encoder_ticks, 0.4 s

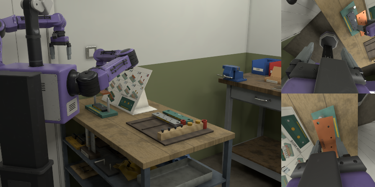R joints 109 29 72 82 -39 -103 -139, 555 -123 149, -4 0 -100, -65 76 2, 50. L joints 151 20 54 86 1 -110 83, 461 90 361, 0 0 -100, 0 -100 0, 94. Torso joints 750. Base. Camera -1212 -800 621, 94 23 -26, 23 -97 -1
3289,2376,2867,2987,1610,877,471,50,3765,2278,2662,3029,2059,791,2994,94,750,0,0,2048

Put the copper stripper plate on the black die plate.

3181,2338,2873,2953,1492,977,373,40,3767,2280,2662,3035,2057,794,2994,94,751,0,0,2048
